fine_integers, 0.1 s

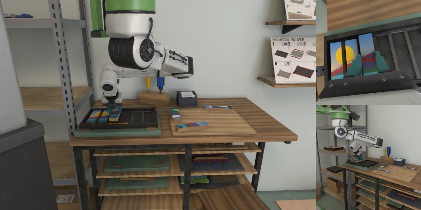R 580 335 924, 47 32 -82, 58 -82 0, 41. Base. Camera -200 -433 1335, 79 51 -34, 54 -84 0
58015,33499,92437,-27091,-8599,-8471,4072,0,0,0

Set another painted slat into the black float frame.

58032,33506,91502,-27089,-8600,-8475,3073,2,-1,3
